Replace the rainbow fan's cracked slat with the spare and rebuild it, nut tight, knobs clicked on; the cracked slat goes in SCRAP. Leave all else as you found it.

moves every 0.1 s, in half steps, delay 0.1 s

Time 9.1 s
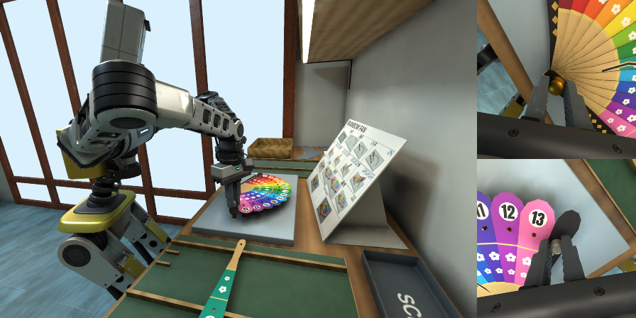C516 R496582393500600500429500429014e461504334 L492581437500600500565500424020e470511504

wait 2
L502506501
R500498500 L502510501
R500496500
R500492500
R502486501
R500488500
R500490500
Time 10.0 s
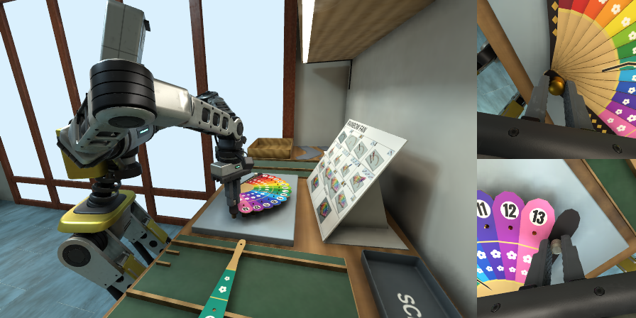C516 R496580393500600500429500429014e460504334 L492581437500600500565500424020e470511504

R500492500
hold
R503498500
hold
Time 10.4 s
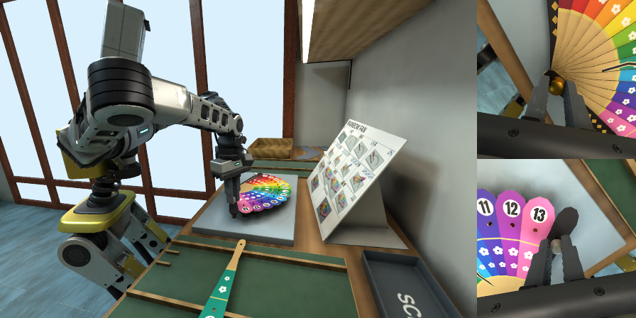C516 R496579393500600500430500429014e460503334 L492581437500600500565500424020e470511504

hold
R488496492 L502506501
R473492482 L502502501
R455496470e467518459 L502500501
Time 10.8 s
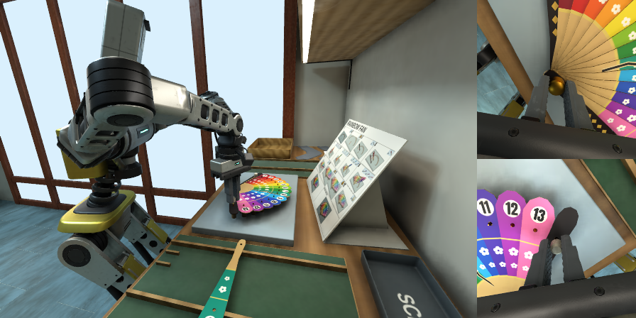C516 R494578392500600500430500429014e458503331 L492581437500600500565500424020e470511504

R443508462e459532447
R452534467e469540456
R468556479e489544475
R485558490e502536488
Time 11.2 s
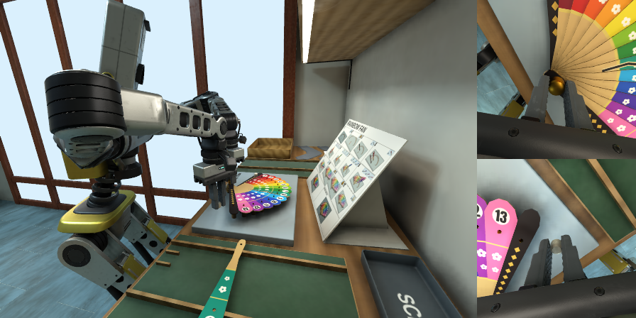C516 R484582385500600500430500429014e452511322 L492581437500600500565500424020e470511504

R494544498
R499530502
R502518501
R503508500
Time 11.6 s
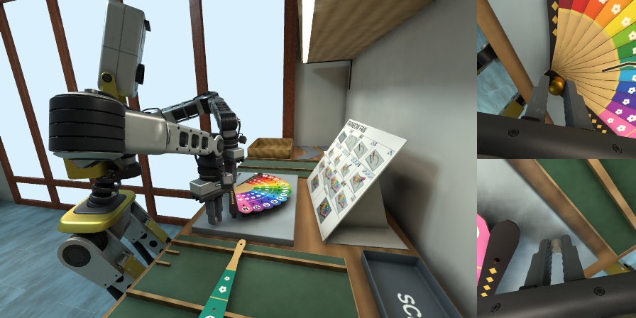C516 R483591384500600500429500429014e453515322 L492581437500600500565500424020e470511504

R500502500
hold
hold
R500500500500500500511
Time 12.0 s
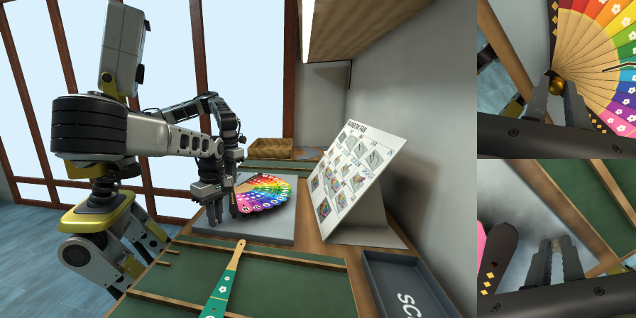C516 R483592384500600500430500429014e453515322 L492581437500600500565500424020e470511504

hold
hold
hold
R502498501 L502500501500496500500
R502486501 L502500501500476500500e497490500
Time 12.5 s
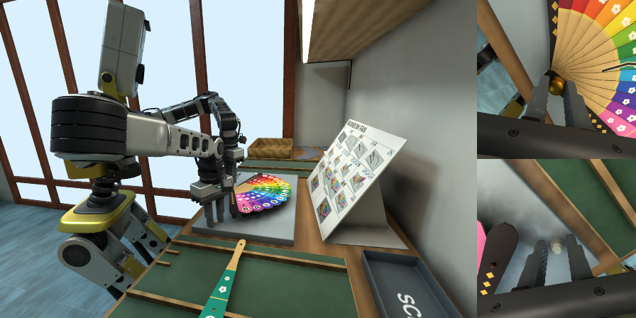C516 R483591384500600500429500429025e453515322 L492581437500600500565500424020e470511504

R500472500 L502500501500454500500
R500470500 L500500500500444500500
R500476500 L500500500500440500500
R503486500 L500500500500422500500e495482493
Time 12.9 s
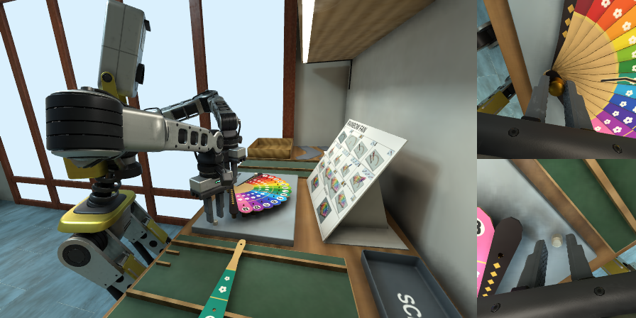C516 R483586385500600500430500429025e452513322 L492581437500600500586500449019e470510504

L500500500500402500500
L500500500500392500500
L501500498500392500500e493478489
L501500498500392500500
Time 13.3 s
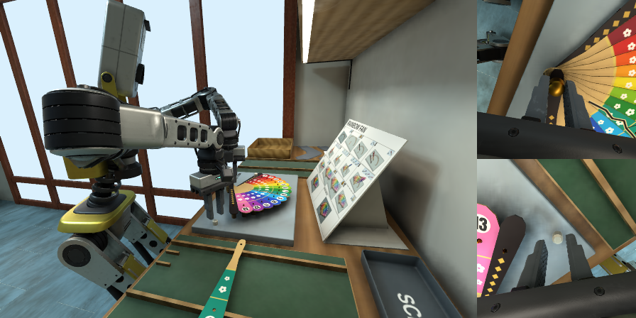C516 R483585385500600500429500429025e452513322 L492581437500600500598500517019e468505502

L501500498500390500500
L501500498500390500500e492476488
L503500500500392500500
L503500500500392500500e490474487
